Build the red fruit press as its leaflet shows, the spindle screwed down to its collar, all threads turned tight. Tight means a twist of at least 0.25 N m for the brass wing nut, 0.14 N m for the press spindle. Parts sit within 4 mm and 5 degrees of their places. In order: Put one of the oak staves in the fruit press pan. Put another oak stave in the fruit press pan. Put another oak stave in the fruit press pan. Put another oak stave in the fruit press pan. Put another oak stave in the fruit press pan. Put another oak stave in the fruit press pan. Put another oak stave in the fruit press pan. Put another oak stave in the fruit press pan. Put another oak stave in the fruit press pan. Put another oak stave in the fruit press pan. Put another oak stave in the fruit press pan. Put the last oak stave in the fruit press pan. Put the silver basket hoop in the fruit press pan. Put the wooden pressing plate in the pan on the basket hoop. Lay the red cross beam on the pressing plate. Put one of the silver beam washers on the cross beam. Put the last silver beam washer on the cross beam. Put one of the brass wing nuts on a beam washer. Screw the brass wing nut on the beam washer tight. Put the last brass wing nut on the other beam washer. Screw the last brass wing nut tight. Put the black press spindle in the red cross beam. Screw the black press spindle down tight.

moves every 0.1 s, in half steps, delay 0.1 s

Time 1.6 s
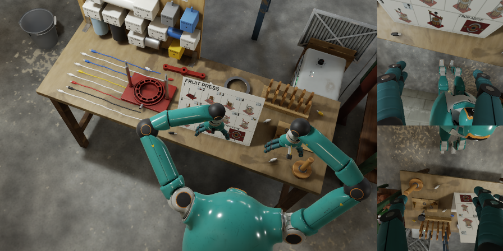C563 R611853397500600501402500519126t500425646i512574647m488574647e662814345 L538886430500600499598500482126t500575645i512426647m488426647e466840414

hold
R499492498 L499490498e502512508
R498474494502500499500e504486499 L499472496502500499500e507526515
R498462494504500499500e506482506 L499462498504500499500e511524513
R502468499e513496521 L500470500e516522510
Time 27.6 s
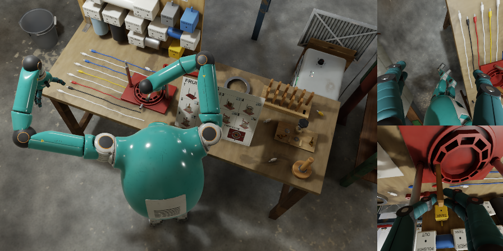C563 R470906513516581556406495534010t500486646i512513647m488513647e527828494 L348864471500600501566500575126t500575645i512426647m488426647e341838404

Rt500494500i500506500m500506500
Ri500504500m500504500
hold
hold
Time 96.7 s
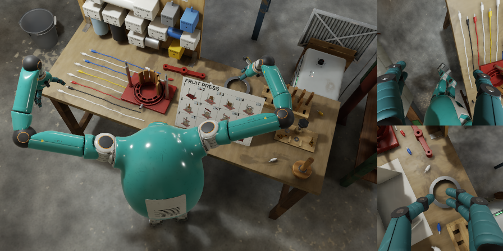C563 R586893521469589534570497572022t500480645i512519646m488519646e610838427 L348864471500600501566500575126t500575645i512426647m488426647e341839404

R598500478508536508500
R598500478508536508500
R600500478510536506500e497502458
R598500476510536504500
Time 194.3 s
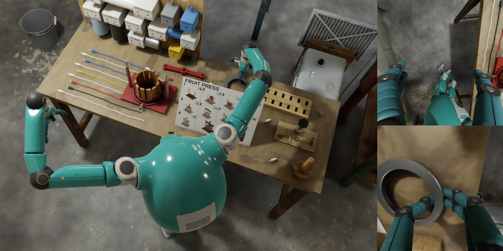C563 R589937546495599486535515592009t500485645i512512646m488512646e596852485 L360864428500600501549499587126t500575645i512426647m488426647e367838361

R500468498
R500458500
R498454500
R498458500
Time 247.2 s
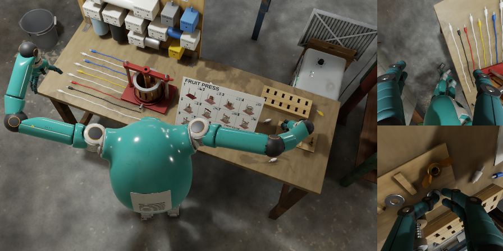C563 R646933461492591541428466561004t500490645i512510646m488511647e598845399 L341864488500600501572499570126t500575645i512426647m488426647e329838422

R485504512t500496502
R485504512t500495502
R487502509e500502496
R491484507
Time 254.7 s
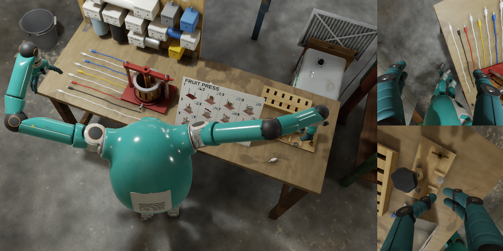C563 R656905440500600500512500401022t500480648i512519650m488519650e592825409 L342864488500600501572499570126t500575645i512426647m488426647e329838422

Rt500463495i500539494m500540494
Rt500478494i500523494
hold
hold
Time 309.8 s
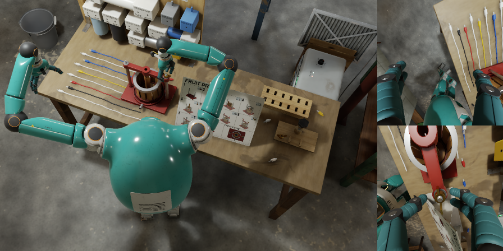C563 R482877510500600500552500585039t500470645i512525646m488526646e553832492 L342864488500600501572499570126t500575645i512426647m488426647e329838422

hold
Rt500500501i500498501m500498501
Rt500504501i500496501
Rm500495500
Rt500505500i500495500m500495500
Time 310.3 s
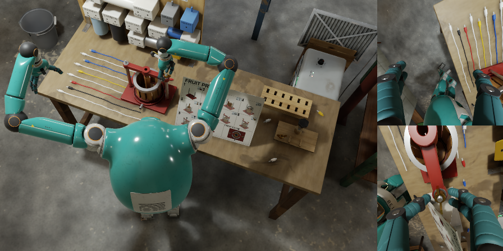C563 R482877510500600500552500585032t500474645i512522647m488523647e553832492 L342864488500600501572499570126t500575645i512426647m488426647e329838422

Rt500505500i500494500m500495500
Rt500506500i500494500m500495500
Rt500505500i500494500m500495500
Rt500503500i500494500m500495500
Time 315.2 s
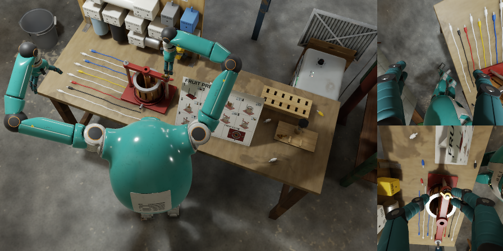C563 R491865515500600500479500402042t500470646i512529647m488529647e554814480 L341864488500600501572499570126t500575645i512426647m488426647e329838422

R597512546500498500500t500502500i500497500m500497500e550520481
R599516540t500507498i500496499m500496499e550524481
R600520534t500502500i500498500m500498500e550526479
R601520528t500507498i500495499m500495499
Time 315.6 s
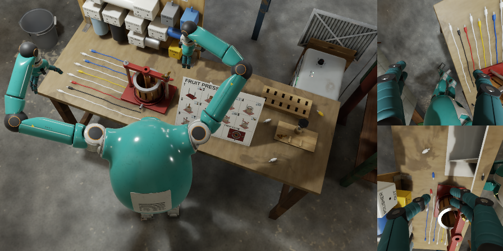C563 R513868525500600500480499402036t500474645i512526646m488526646e566819476 L342864488500600501572499570126t500575645i512426647m488426647e329838422

R603524520t500498500i500500501m500500501
R603524510t500498500
R604526500
R603526490502500500500m500501500
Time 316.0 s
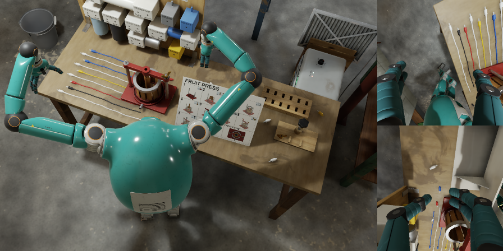C563 R539873528500600500480500402036t500473645i512526647m488526647e580827468 L342864488500600501572499570126t500575645i512426647m488426647e329838422

R603528482e547522449
R600528478e543520445
R598530474
R598532472
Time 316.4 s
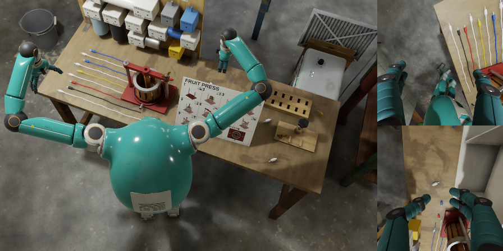C563 R559879524500600500480500402036t500473645i512526647m488526647e588831458 L342864488500600501572499570126t500575645i512426647m488426647e329838422

R598532472
R598534472
R598534474500500500500
R598536474
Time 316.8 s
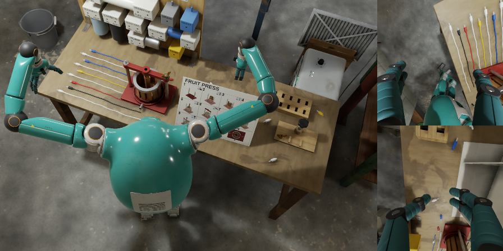C563 R583887517500600500480500402036t500473645i512526647m488526647e597838444 L342864488500600501572499570126t500575645i512426647m488426647e329838422

R596538472
R595538468
R593538463
R590536455
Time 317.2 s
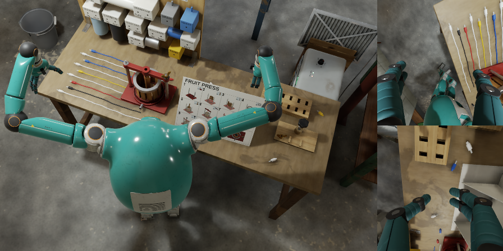C563 R602895511500600500480500402036t500473645i512526647m488526647e599841438 L342864488500600501572499570126t500575645i512426647m488426647e329838422

R585536447
R578536436
R569532427e508522439
R560528418
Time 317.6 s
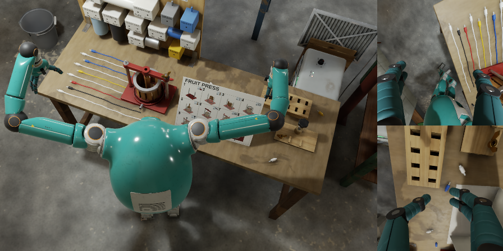C563 R622904496500600500480500402036t500473645i512526647m488526647e601845424 L342864488500600501572499570126t500575645i512426647m488426647e329838422

R551528412
R545526405500500500500
R538524402
R532526400e486524421
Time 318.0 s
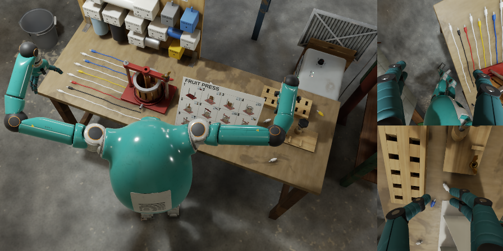C563 R631909478500600500480500402036t500473645i512526647m488526647e601848412 L342864488500600501572499570126t500575645i512426647m488426647e329838422

R528530403e482526425
R523538407500500500500
R518542418e478494444
R509544447e485480471
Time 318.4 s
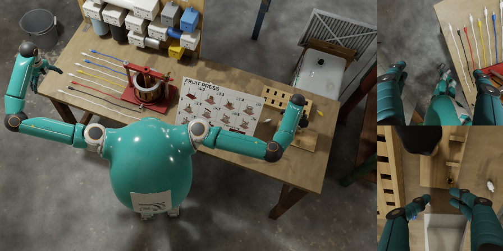C563 R638917455500600500480500402036t500473645i512526647m488526647e597852393 L342863488500600501572499570126t500575645i512426647m488426647e329838422

R504540476e493478493
R501526492
hold
hold
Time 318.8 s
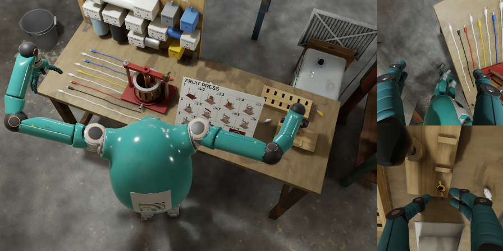C563 R638923451500600500481500402036t500473645i512526647m488526647e596849392 L342864488500600501572499570126t500575645i512426647m488426647e329838422

hold
R500516498e501492506
R500536496e501484512
R500542496500502502500e504482516
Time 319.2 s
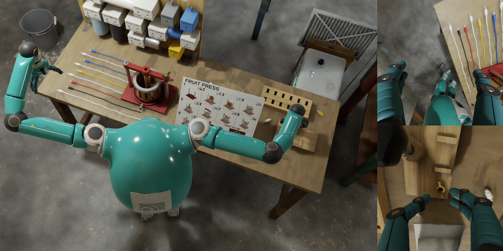C563 R638926451500600500481500402036t500473645i512526647m488526647e596848392 L342864488500600501572500570126t500575645i512426647m488426647e329838422

R500540498e504484518
R500534498e504488518
R500526498e503492514
R500514500
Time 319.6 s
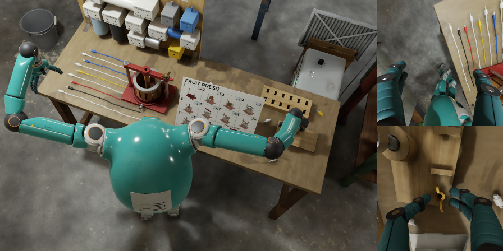C563 R638934450500600500480500402036t500473645i512526647m488526647e597845396 L342864488500600500572500570126t500575645i512426647m488426647e329838422

hold
hold
Rt500503501i500495500m500495500
Rt500504501i500494500
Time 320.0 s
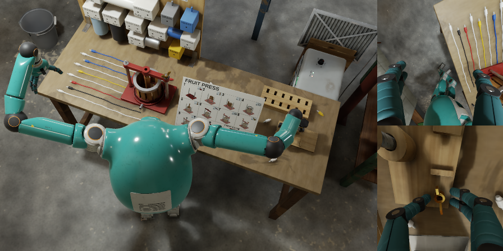C563 R638935450500600500480500402036t500473645i512526647m488526647e597845397 L342864488500600501572499570126t500575645i512426647m488426647e329838422

Ri500498500m500494500
Rt500505500i500498499m500494500
Rt500506500m500499500
Rt500506500
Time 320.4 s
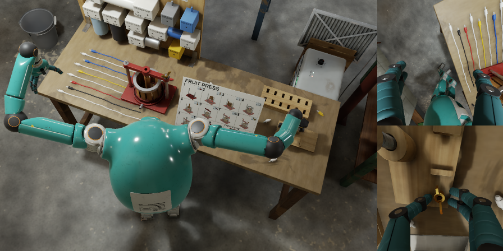C563 R638934450500600500480500402031t500476646i512526648m488522647e597844397 L341864488500600501572499570126t500575645i512426647m488426647e329838422

Rt500506499
Rt500506499m500499499
Rt500506499
Rt500505500
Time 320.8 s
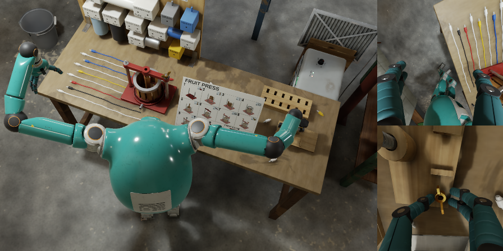C563 R638934450500600500480500402025t500483645i512527647m488523647e597845397 L341864488500600501572499570126t500575645i512426647m488426647e329838422

R500502500t500505500
Rt500504500
Rt500505500
Rt500505500
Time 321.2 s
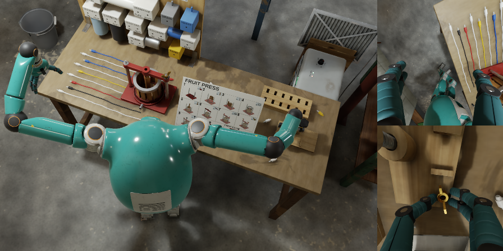C563 R638934450500600500480500402022t500486646i512527647m488523647e597845397 L341864488500600501572499570126t500575645i512426647m488426647e329838422

Rt500505500
Rt500505500
Rt500505500
Rt500505497i500494498m500495498
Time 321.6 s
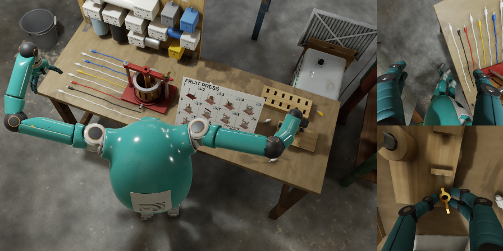C563 R638934451500600500480500402017t500491646i512527647m488523647e597844397 L341864488500600501572499570126t500575645i512426647m488426647e329838422

Rt500515492i500485496m500487496
Rt500523485i500477492m500479492
Rt500524484i500476491m500477491
Rt500523485
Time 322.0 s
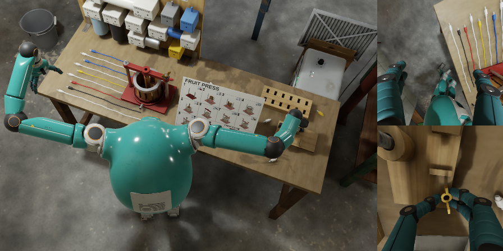C563 R638935450500600500480500402010t500495643i512525647m488520646e597845397 L342864488500600501572499570126t500575645i512426647m488426647e329838422

Rt500521487i500476491
Ri500474490m500484494
Rt500518490i500476491m500487495
Rt500515492i500478493m500489497
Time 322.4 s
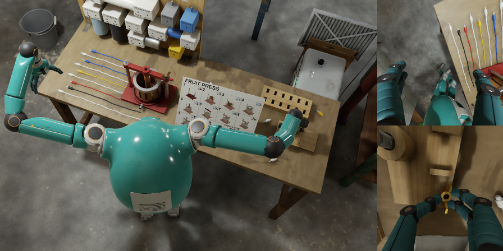C563 R638935450500600500480500402007t500496642i512525647m488516645e597845397 L342864488500600501572499570126t500575645i512426647m488426647e329838422

Rt500514493i500479493m500491497
R500498500t500517491i500477492m500489496
R500496500t500518489i500476491m500488495e498492502
R500494500t500521487i500474490m500486494e498488504
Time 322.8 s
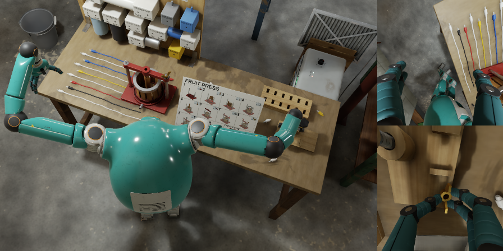C563 R638934450500600500480500402007t500496643i512525647m488515645e597844397 L342864488500600501572499570126t500575645i512426647m488426647e329838422

R500490500t500520487e496486504
R500490500t500521488i500473490m500485494e496490502
R500490500
R500492498
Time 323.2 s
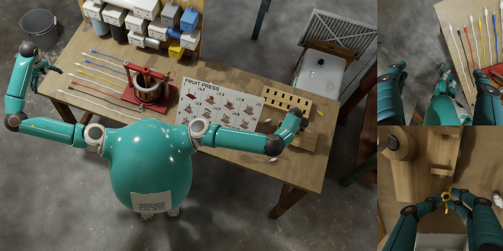C563 R638932451500600500480500402006t500497643i512525646m488514645e596842398 L342864488500600501572500570126t500575645i512426647m488426647e329838422

hold
hold
hold
R500476504500496500500
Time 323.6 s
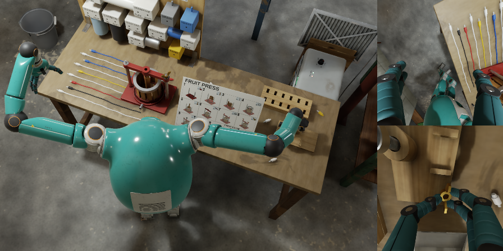C563 R638932450500600500480500402007t500496644i512525647m488515645e596842397 L342864488500600501572499570126t500575645i512426647m488426647e329838422

R499452510500488500500
R488444537500472500500
R477444567498460500500
R470450583498454500500e514502541
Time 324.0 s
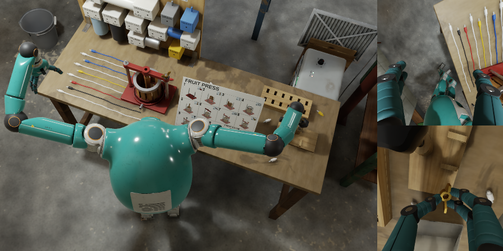C563 R635920458500600500499500400008t500496644i512525647m488516645e596840400 L342864488500600501572499570126t500575645i512426647m488426647e329838422

R467458590498452500500t500517491i500477492m500489496e517506549
R461464592500450500500t500514493i500480493m500491497e516504557
R457466591500450500500e514502559
R452468587498452498500t500514492e512506561
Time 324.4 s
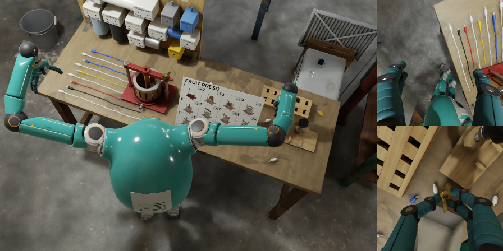C563 R628913476500600499531499405008t500495644i512525647m488516646e599840408 L342864488500600501572500570126t500575645i512426647m488426647e329838422

R446464586500452498500
R437464577500452500500
R431462569500452500500
R423460558500452500500
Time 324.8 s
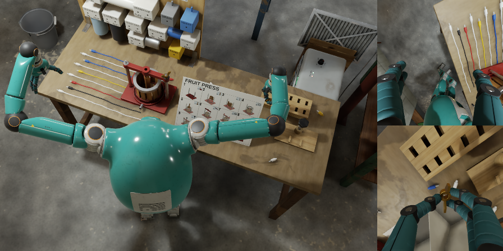C563 R616905494501600498563498422008t500495644i512525647m488516646e600841421 L342864488500600501572500570126t500575645i512426647m488426647e329838422

R417458551500450498500
R414460543500450498500
R411462535500452500500
R407462532500452500500
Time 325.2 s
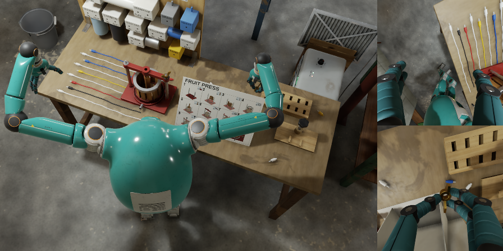C563 R594895506503600499589497455008t500495644i512525647m488516646e600841432 L342864488500600501572500570126t500575645i512426647m488426647e329838422

R405462532498452500500
R407464532498452500500
R407466532500452500500
R405468534500452498500
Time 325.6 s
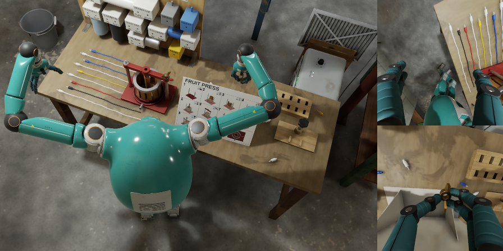C563 R573887513504600500600496491008t500495644i512525647m488516646e597840444 L342864488500600501572500570126t500575645i512426647m488426647e329838422

R405470534500452498500e473486567
R405472534500452500500
R403472534500452500500
R403476532500452500500
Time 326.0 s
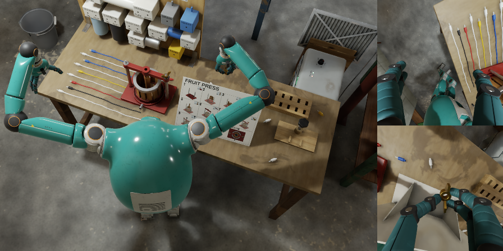C563 R555881519505600501597495523008t500495644i512525647m488516646e592837455 L342864488500600501572500570126t500575645i512426647m488426647e329838422

R403476530502450500500
R400476526502450500500e450484563
R400478524500452500500e444480560
R400480522500452500500
